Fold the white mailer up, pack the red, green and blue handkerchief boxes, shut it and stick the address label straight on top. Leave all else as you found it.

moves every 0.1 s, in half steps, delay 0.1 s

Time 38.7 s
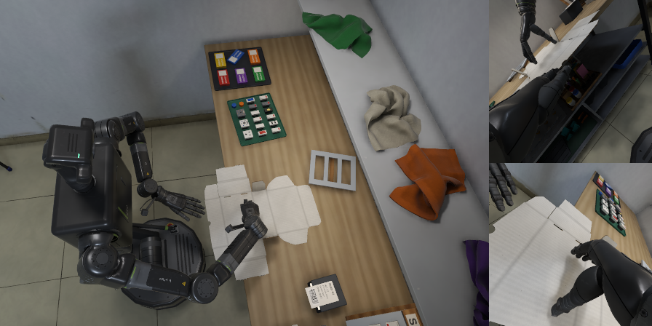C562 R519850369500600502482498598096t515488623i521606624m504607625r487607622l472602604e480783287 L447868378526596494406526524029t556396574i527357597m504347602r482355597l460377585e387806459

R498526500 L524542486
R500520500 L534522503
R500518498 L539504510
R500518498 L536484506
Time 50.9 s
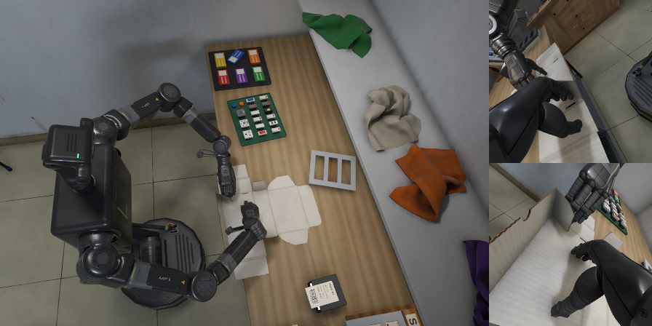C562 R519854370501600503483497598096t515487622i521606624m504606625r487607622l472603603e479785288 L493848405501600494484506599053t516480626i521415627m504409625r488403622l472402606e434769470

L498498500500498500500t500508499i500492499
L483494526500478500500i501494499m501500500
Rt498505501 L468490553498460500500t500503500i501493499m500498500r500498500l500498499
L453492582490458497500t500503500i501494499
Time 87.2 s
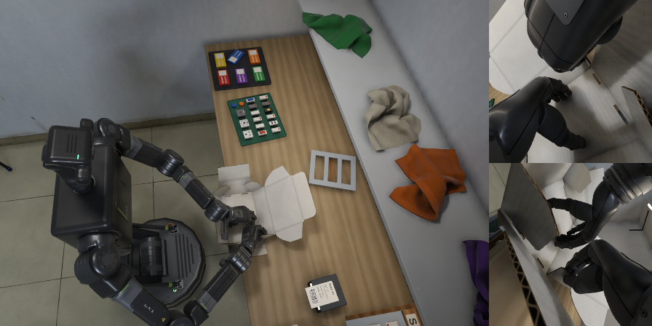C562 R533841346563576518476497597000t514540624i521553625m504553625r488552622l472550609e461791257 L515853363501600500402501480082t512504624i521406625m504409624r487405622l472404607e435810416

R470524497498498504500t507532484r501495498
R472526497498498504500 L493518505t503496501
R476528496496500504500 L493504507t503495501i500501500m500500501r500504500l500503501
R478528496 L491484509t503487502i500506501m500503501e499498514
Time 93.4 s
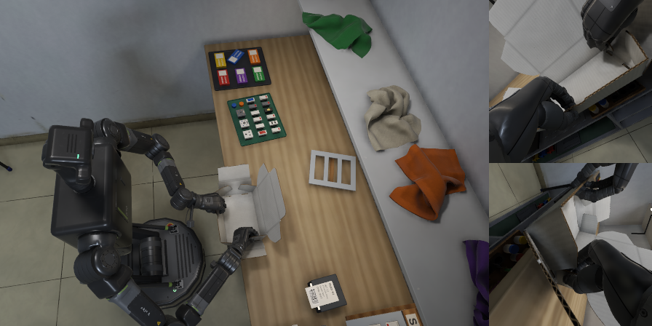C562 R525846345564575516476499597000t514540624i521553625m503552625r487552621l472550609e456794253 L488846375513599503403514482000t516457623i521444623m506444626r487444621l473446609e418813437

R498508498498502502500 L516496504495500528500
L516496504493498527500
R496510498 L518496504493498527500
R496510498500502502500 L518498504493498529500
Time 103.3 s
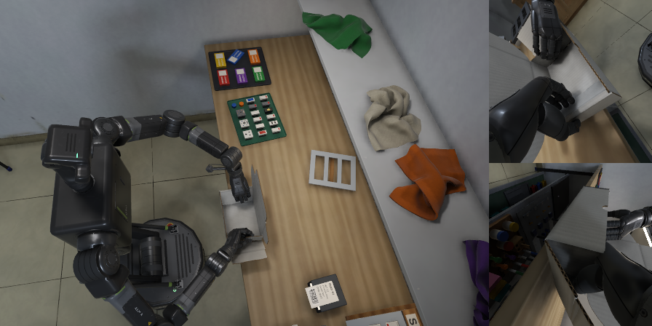C562 R522850346581556517480500598000t513541624i521554625m503553625r487552622l472550610e445803254 L510844397512597519478484596031t515474623i521428625m504427624r487426622l473424610e438790453

L504536500508500503500t501484496i500507498m500506499r500507500l500506500
L504532498t501482495i500506499m500505499r500506500l500506500
L504524496502500500500t502482494i500505499m500504499r500504500
L505516494t502482494m500504499r500503500l500503500
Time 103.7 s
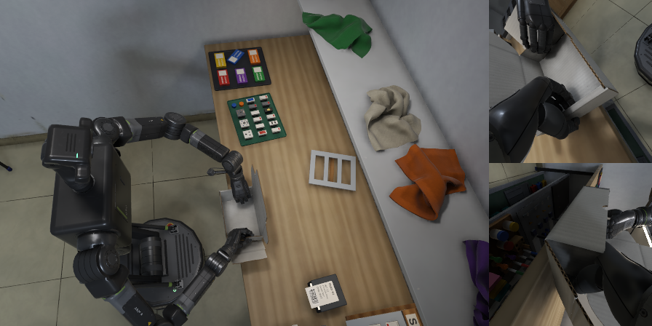C562 R522850346581556517480500598000t513541624i521554625m503553625r487552622l472550610e445803254 L510850398510597524477479595018t515468623i521436624m504435624r487434622l473431610e438791450

L503508494t502482494i500504499m500503500r500502500l500502500
L502504496496502500500t502482494i500504499m500503500r500502500l500502500
L502500498492502499500t502481493i500505499r500502500l500502500
L502498498490502499500t502480493i500505499m500503499r500502500l500503500
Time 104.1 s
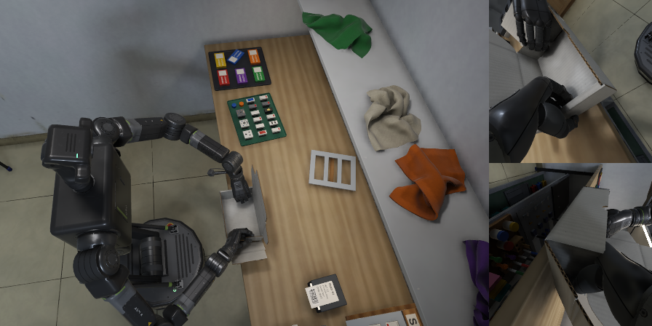C562 R522850345581556517480500598000t513541624i521554625m503553625r487552621l472550610e445803254 L511851399511596524477479595012t515465622i521439623m504438623r487436622l473434610e438792451

L500496498490502499500t502481493i500507499m500505499r500503500
R501522494 L500496498490502499500t502481493l500502500
L500494498490502499500t503480492i499509497m500506498r500503500l500503500
L500494500t503479490i499511496m501508497r500503500
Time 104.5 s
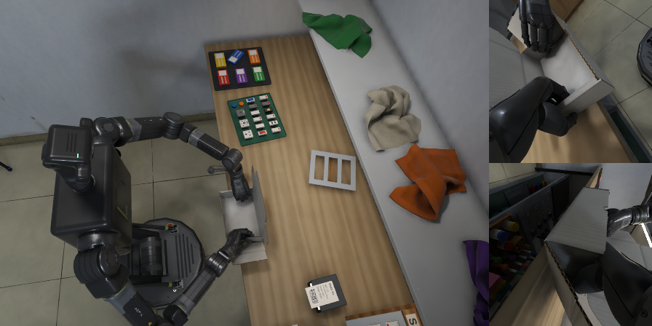C562 R522850345581556517480500598000t513541624i521554625m503553625r488552621l472550609e445802253 L511850400512598518478485596005t515460621i521440624m504439624r487439622l473437610e436792452

Lt503477490i499512496m501509497r501506498l500503500
L500498498498500500500t503477489i500513495r501507497
Lt503475488i500513495m500510496
Lt504473487i500514495r500505498l500501500
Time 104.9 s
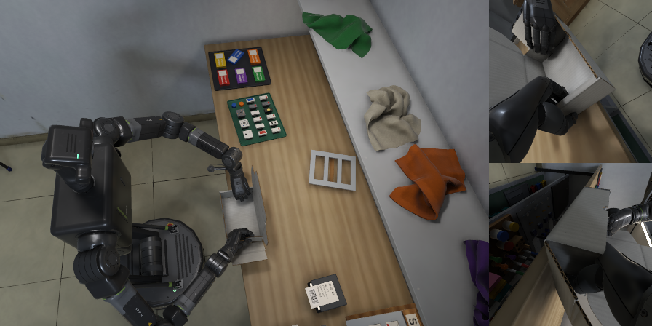C562 R522850345581556517480500598000t513541624i521554625m503553625r488552621l472550609e445802253 L510850400512598515478488597004t515460622i521441624m504440624r487440622l473440610e435792453

L502498498m500510496
hold
L502500498500500496500t503475488i499512495m501509496
L498502498500502478500t502481492i499509497m501508497r501504499
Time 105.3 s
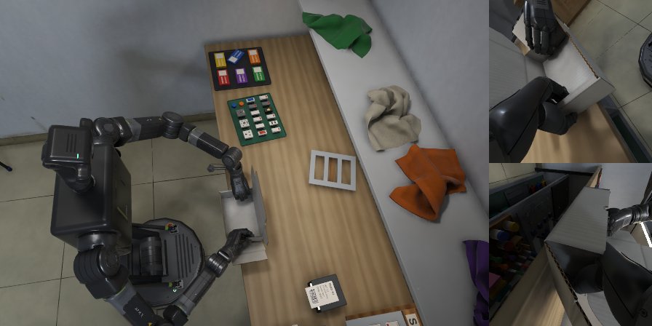C562 R522850345581556517479500598000t513541624i521554625m503553625r488552621l472550609e445802253 L510850400513598515478488597004t515460622i522441624m504441624r487440622l473441610e435792453

L494506497502502458500t501485494i499507498m500507497r501503499
L490506495502502444500t501487495i499505498m500506497
L492506495502504442500t501489496i499504498m500505497r500502499
L492508495502504446500t501490497i499503499
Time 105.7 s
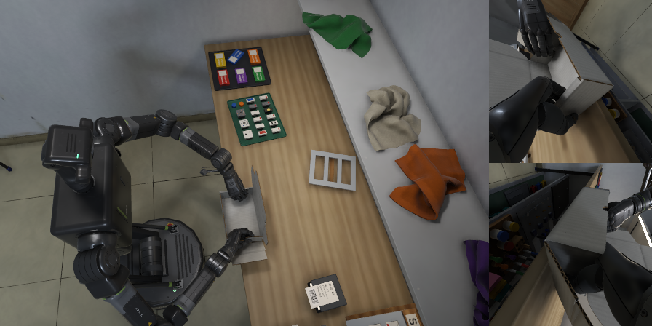C562 R522850345581556517480500598000t513541624i521554625m503553625r488552621l472550609e445802253 L510850399539591515477493597005t514461623i521442624m504441624r488441622l473441610e427795457

L494510495501504452500t501491497i500501500m500504498r500501500
L494510497500504460500t501491497m500503499
L496510500501504468500
L498512500500504480500t502491497
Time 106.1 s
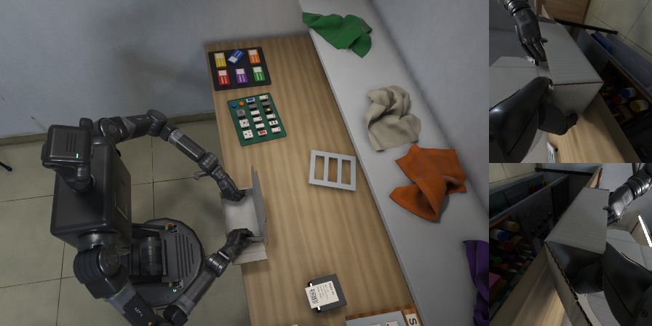C562 R522850345581556517480500598000t513541624i521554625m503553625r488552621l472550609e445802253 L510851399567573514479500598006t513462623i521442624m504441624r487441622l473441610e413800460

L500514500501502490500i499500500
L500520502t502492498m500502499
L500524504
L500528504t502491497i500501499
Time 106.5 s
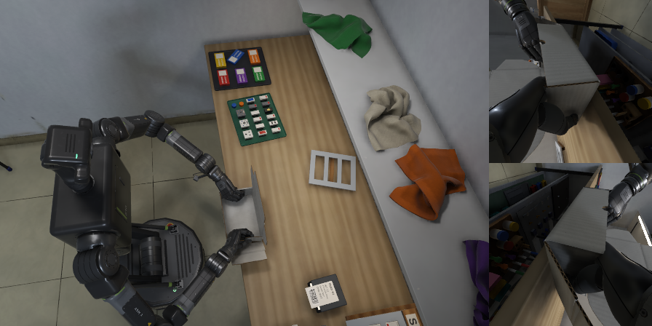C562 R522850345581556517480500598000t513541624i521554625m503553625r488552621l472550609e445802254 L510851399570570514479501598006t514463623i520442624m504442624r488441622l473441610e412801460

L499532506
L499534506t503492497m500501500r500502499
L499534506
L499534508502502496500
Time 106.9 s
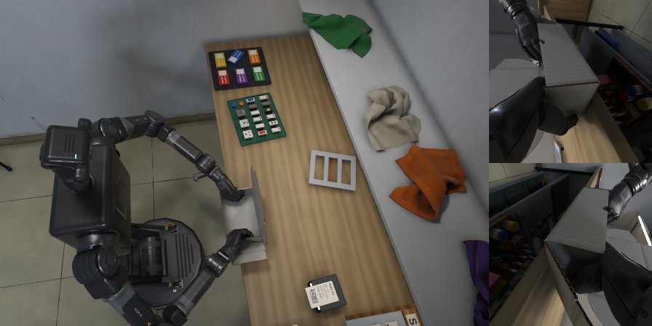C562 R522850345581556517480500598000t513541624i521554625m503553625r488552621l472550609e445803254 L510851399569571513479502598007t513464623i520442623m504442624r487442621l473441610e412801460

L499534508
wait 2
L499538510
L499542512
L499544512
L499544514t503491498
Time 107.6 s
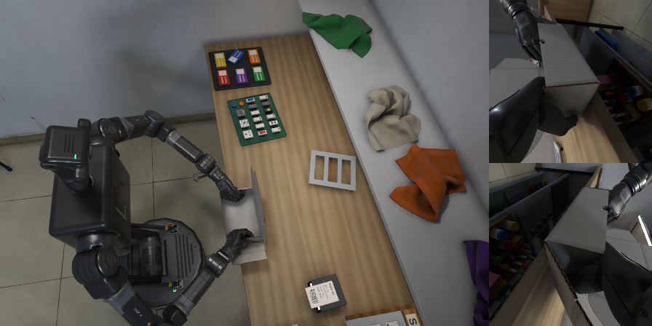C562 R522850345581556517480500598000t513541624i521554625m503553625r488552621l472550609e445803254 L510851399569571513479502598007t513464623i520442623m504442624r487442621l473441610e412801460

L499544514
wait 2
L499546514
L499550514
hold
L498552516
hold
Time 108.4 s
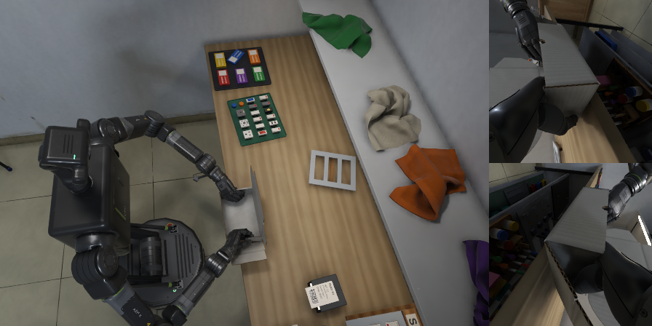C562 R522850345581556517480500598000t513541624i521554625m503553625r488552621l472550609e445803254 L510852399568572513479502598007t512464623i520442623m504442624r487442621l473441610e413801460

L498550516
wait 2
L499544514
L499536512
L499530510
L499524508i500501500
